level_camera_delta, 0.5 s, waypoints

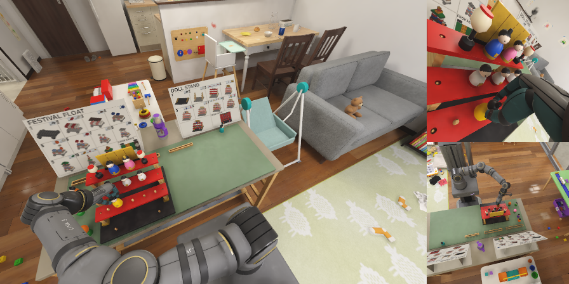R -376 591 244, 1 100 1, 50 -2 86, 9, tips 12 24 105, 13 54 106, 6 38 54. Base. Camera 728, 0 74 67, 100 0 0

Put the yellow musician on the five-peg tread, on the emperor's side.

R501514500500500501491t500509498i501491498m500500500 B500500500
